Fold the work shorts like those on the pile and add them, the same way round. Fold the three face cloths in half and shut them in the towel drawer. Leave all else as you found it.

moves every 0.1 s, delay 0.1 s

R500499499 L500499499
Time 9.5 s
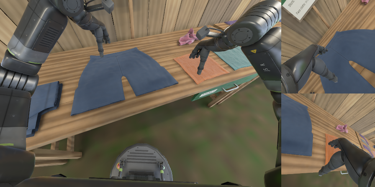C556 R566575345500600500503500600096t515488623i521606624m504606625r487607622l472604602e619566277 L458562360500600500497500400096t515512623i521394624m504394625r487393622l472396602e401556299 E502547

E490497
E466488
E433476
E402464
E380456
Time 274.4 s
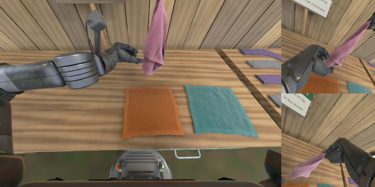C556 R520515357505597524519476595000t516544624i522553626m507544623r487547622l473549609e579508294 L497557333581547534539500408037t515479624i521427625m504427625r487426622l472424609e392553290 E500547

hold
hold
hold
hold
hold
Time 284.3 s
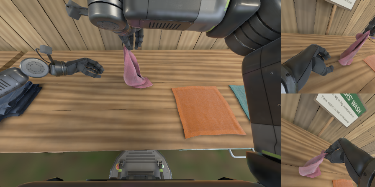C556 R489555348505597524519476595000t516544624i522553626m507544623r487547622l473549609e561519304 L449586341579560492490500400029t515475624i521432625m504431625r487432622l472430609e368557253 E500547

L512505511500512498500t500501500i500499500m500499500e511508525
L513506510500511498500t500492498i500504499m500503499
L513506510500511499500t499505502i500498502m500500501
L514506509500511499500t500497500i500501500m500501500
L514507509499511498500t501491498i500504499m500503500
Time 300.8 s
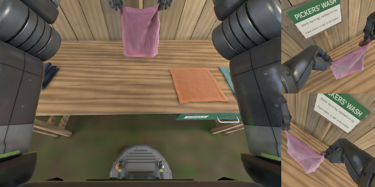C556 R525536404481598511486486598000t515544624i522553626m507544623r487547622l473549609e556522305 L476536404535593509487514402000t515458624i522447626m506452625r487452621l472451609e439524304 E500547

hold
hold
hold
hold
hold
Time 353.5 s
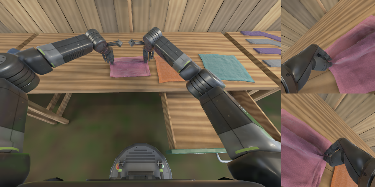C556 R509604392500600500493500600002t517535624i521552626m504551626r487547622l472548609e561570307 L451604388500600500508500400001t515462625i521446627m502447626r487453622l473451609e406549299 E500547

R502472499 L501474499499501501500
R501473499 L501474499e504486501
R501473498 L501474499
R502473497 L501473498
R502473496 L501473497
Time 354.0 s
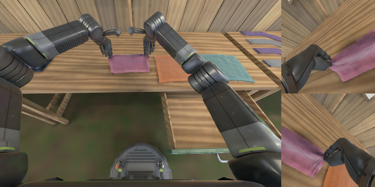C556 R509589392500600500493500600002t517535624i521552626m504551626r487547622l472548609e560562309 L451590388499600499507499400001t515462625i521446627m502447626r487453622l473451609e406542299 E500547

R503473495 L501473496
R503474493 L502475495
R506477488499501500500e508489500 L504477491500501500500
R508482483 L506481486
R511488479500502500500 L508485482500501500500
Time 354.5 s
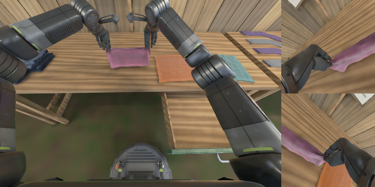C556 R510578389500600500493500600002t517535624i521552626m504551626r487547622l472548609e562557309 L452579386500600499507499400001t515462625i521446627m502447626r487453622l473451609e406538298 E500547

R512491476 L511489479e494491494
R512494475 L512493477500501500500
R512495475 L512493477
R512496475499501500500 L512496476
R512497476 L512496477499501500500
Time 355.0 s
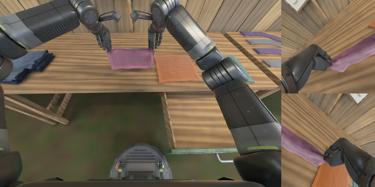C556 R515574379500600500495500600002t517535624i521552626m504551626r487547622l472548609e572560308 L457575376500600500505500400001t515462625i521446627m502447626r487453622l473451609e402535295 E500547

R512498475 L512497477
R513499475500501500500 L513498477500501500500
R513500476 L513500477500501500500
R513501476499501500500 L513501477
R512501476499501500500 L512501477499501500500
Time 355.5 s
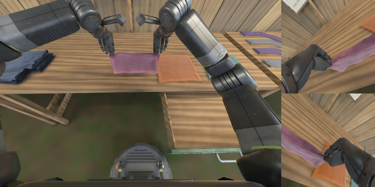C556 R521574367500600500497500600002t517535624i521552626m504551626r487547622l472548609e581564305 L463574365500600500504500400001t515462625i521446627m502447626r487453622l473451609e400534294 E500547

R512502476 L512502478e498497498
R512502478 L512502479500502500500
R511502480500501500500e515503493 L511503481
R509502484e514499494 L509502485
R506502488e511497495 L506502488
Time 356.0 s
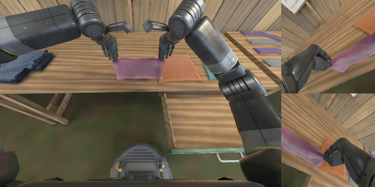C556 R528575355500600500498500600002t517535624i521552626m504551626r487547622l472548609e591567301 L469575354500600500502500400001t515462625i521446627m502447626r487453622l473451609e399533293 E500547

R503501493e506497497 L504501493
hold
hold
hold
L500499499
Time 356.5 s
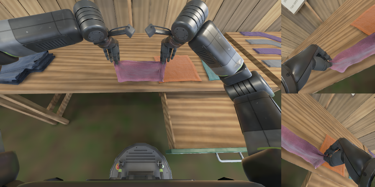C556 R529576353500600500499500600002t517535624i521552626m504551626r487547622l472548609e592566300 L470576352500600500502500400001t515462625i521446627m502447626r487453622l473451609e399533293 E500547

hold
hold
hold
hold
B500497500
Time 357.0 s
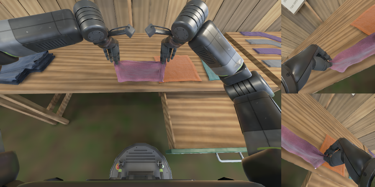C556 R529576353500600500499500600002t517535624i521552626m504551626r487547622l472548609e592566300 L471576352500600499502499400001t515462625i521446627m502447626r487453622l473451609e399533293 E500547

B499489500
B498479500
B497470500
B497462500
B497455500
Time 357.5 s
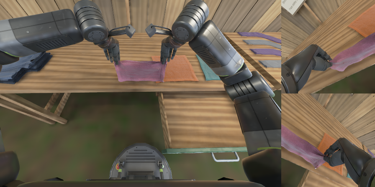C556 R529576353500600500499500600002t517535624i521552626m504551626r487547622l472548609e594566300 L471576352500600499502499400001t515462625i521446627m502447626r487453622l473451609e401533293 E500547

B496448500
B496443500
B495438501
B495435501
B495433500
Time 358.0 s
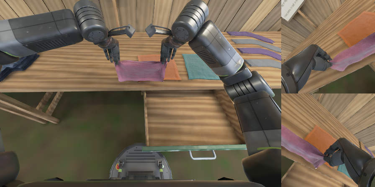C556 R529576353500600500499500600002t517535624i521552626m504551626r487547622l472548609e596566300 L471576352500600499502499400001t515462625i521446627m502447626r487453622l473451609e403533293 E500547

R500499499 B495432500
B495434500
B495435501
B495437501
B495442500
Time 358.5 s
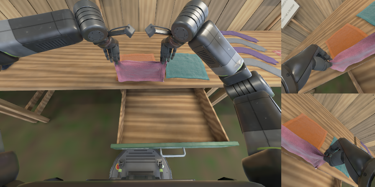C556 R529576353500600500499500600002t517535624i521552626m504551626r487547622l472548609e592566300 L470576352500600499502499400001t515462625i521446627m502447626r487453622l473451609e399533293 E500547

B496447500
B497454500
B497461500
B497468500
B498477501
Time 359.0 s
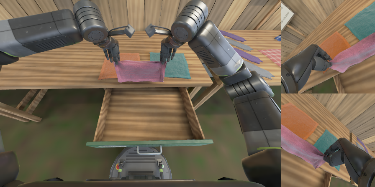C556 R528576353500600500498500600002t517535624i521552626m504551626r487547622l472548609e591567300 L470576352499600499502499400001t515462625i521446627m502447626r487453622l473451609e398533293 E500547

B499487500
hold
hold
hold
hold
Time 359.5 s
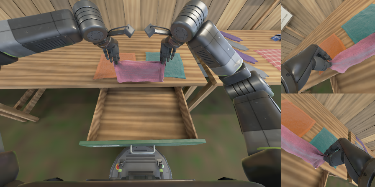C556 R528576353500600500498500600002t517535624i521552626m504551626r487547622l472548609e592566301 L470576352500600499502499400001t515462625i521446627m502447626r487453622l473451609e399533293 E500547

hold
hold
hold
hold
hold
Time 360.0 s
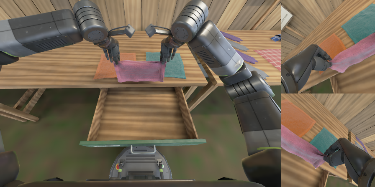C556 R529576353500600500499500600002t517535624i521552626m504551626r487547622l472548609e592567300 L470576352500600499502499400001t515462625i521446627m502447626r487453622l473451609e399533293 E500547

hold
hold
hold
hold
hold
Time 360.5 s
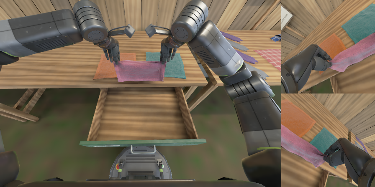C556 R529576353500600500499500600002t517535624i521552626m504551626r487547622l472548609e592567300 L470576352500600499502499400001t515462625i521446627m502447626r487453622l473451609e399533293 E500547

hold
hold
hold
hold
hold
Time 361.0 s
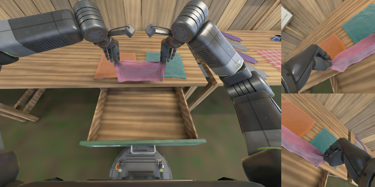C556 R529576353500600500499500600002t517535624i521552626m504551626r487547622l472548609e592566300 L470576352500600499502499400001t515462625i521446627m502447626r487453622l473451609e399533293 E500547

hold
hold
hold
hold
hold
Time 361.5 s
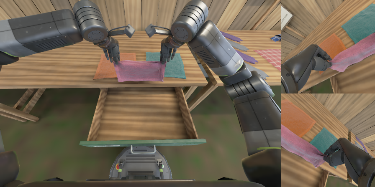C556 R529576353500600500499500600002t517535624i521552626m504551626r487547622l472548609e592566300 L470576352500600499502499400001t515462625i521446627m502447626r487453622l473451609e399533293 E500547

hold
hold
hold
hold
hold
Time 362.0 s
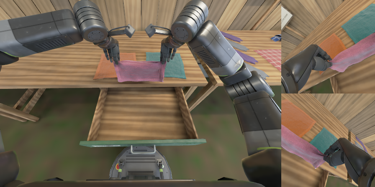C556 R529576353500600500499500600002t517535624i521552626m504551626r487547622l472548609e592566300 L470576352500600499502499400001t515462625i521446627m502447626r487453622l473451609e399533293 E500547

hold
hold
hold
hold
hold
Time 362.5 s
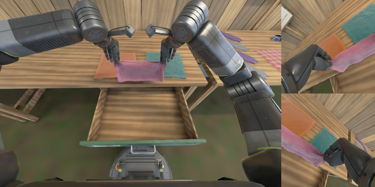C556 R529576353500600500499500600002t517535624i521552626m504551626r487547622l472548609e592566300 L470576352500600499502499400001t515462625i521446627m502447626r487453622l473451609e399533293 E500547

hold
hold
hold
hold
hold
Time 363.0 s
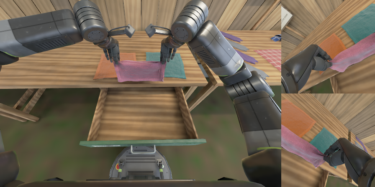C556 R529576353500600500499500600002t517535624i521552626m504551626r487547622l472548609e592566300 L470576352500600499502499400001t515462625i521446627m502447626r487453622l473451609e399533293 E500547

R500499498 L500499498
R501501493 L501501493
R501503487e509499496 L502503487
R502506481501500500500e514496493 L503506481501500500500
R503509477e515499492 L503509477
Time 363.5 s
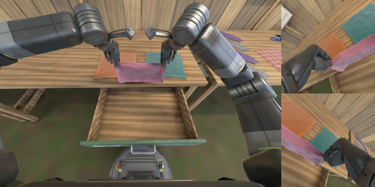C556 R529577350500600500498500600002t517535624i521552626m504551626r487547622l472548609e594567299 L471577349500600500502500400001t515462625i521446627m502447626r487453622l473451609e399533293 E500547

R503514477501500500500 L503514477501500500500
R502518481501500500500 L503518481501500500500
R502521486 L503521485501500500500
R502523489 L502523489
R503525491500500500500 L502525491
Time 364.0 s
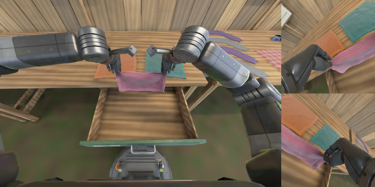C556 R530586341500600502498498600002t517535624i521552626m504551626r487547622l472548609e600570295 L472586340500600502502502400001t515462625i521446627m502447626r487453622l473451609e396536292 E500547

R502525493501500500500 L502525493501500500500
R502525495 L502525494e502511503
R501525496 L502525496e502510503
R501526497501500500500 L501526497e500512502
R500526497 L500526498501500500500e500514502
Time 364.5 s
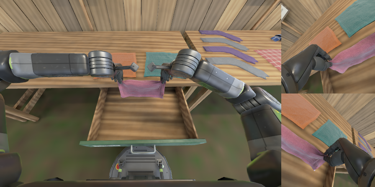C556 R531599339500600503498497600002t517535624i521552626m504551626r487547622l472548609e603577291 L473599338500600503502503400001t515462625i521446627m502447626r487453622l473451609e396542293 E500547

R501526498501500500500 L500526498e501515502
R500526498 L500525498501500500500e501515502
R500523499501500500500 L500523499501500500500e502513502
R500521499501500500500 L500522499501500500500
R500516499 L500517499
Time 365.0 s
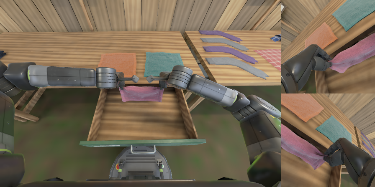C556 R531613339500600505498495600002t517535624i521552626m504551626r487547622l472548609e605584286 L473613338500600504502504400001t515462625i521446627m502447626r487453622l473451609e397550295 E500547

R500512499 L500512498501500500500
R500507499 L500506499
hold
R500499499
hold
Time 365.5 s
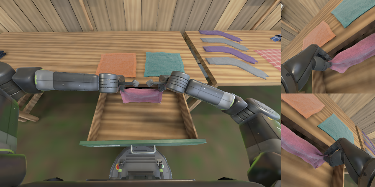C556 R531617339500600505498495600002t517535624i521552626m504551626r487547622l472548609e605586285 L473617338500600505502505400001t515462625i521446627m502447626r487453622l473451609e397553295 E500547

hold
hold
hold
R499499500 L499499499
hold
